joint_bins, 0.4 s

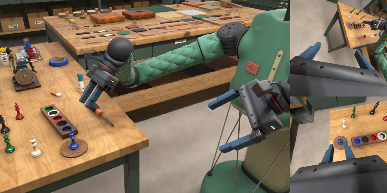R joints 60 32 -42 113 -141 97 42, 850 -140 168, 68 9 -73, 14 -99 1, 32. L joints 46 53 -14 131 -98 86 39, 653 258 250, 52 -55 -65, -43 -83 36, 110. Torso joints 499. Camera 1051 592 597, -44 -75 -48, -87 50 1

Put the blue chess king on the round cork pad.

131 129 129 132 132 133 130 74 128 128 128 128 128 128 128 255 128
